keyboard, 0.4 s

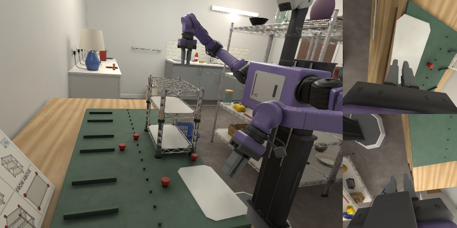R 88 84 1192, 2 100 1, -96 3 -29, 21. L 211 347 538, -46 87 -17, -82 -49 -29, 13. Base. Camera 407, 3 32 95, 100 -10 0

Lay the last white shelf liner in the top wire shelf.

L> d19 f22 w7 k4 j11
